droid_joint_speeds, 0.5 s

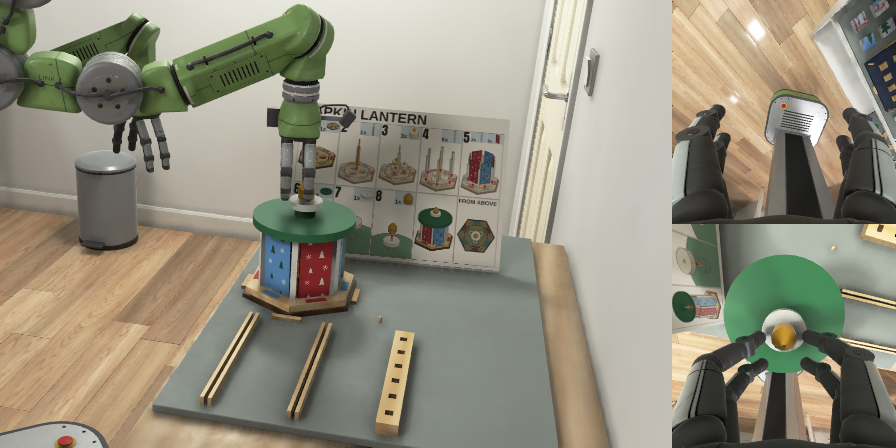R joints 19 -22 93 42 118 151 -145, 463 -327 207, 0 0 -100, -43 -90 0, 39, tips 18 -27 146, 18 28 146, -18 27 146, -18 -28 146. L joints -6 -50 73 89 121 146 -132, 345 171 123, 0 0 -100, 20 -98 0, 126, tips 18 74 147, 18 -74 147, -18 -74 147, -18 74 147. Torso joints 737. Base. Camera -129 -1457 657, 48 80 -37, 87 -49 7

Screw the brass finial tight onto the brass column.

[0.00, 0.00, -0.01, 0.00, 0.00, 0.00, 0.01, 0.93, 0.000, 0.025, -0.005, 0.000, -0.032, -0.007, 0.000, -0.032, -0.008, 0.000, 0.032, -0.008, 0.00, 0.00, 0.00, 0.00, 0.00, 0.00, 0.00, 0.00, 0.000, 0.000, 0.000, 0.000, 0.000, 0.000, 0.000, 0.000, 0.000, 0.000, 0.000, 0.000, 0.000, 0.000, 0.000, 0.000]
